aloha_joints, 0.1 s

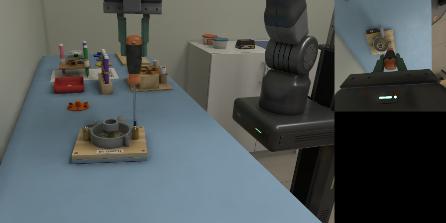R joints -25 33 66 0 81 -51, 576 172 1046, 0 1 -100, -97 23 0, 31. Torso joints 409. Base. Camera 682 799 1172, -26 -89 -38, -96 27 3
[-0.439, 0.575, 1.158, 0.008, 1.405, -0.898, 0.28, 0.409, 0.000, 0.000, 0.000]

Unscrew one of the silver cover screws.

[-0.438, 0.583, 1.155, 0.009, 1.406, -1.379, 0.19, 0.409, 0.000, 0.000, 0.000]
